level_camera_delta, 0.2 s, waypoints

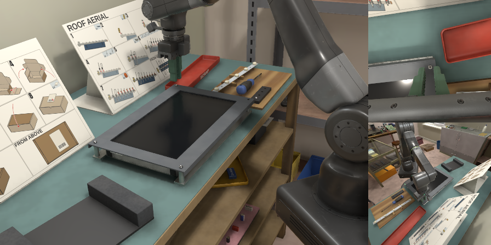R -44 470 1205, 0 100 0, 53 0 85, 15. Base. Camera 549, -2 47 88, 100 4 0

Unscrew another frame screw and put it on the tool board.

R500500501500500500500 B500500500
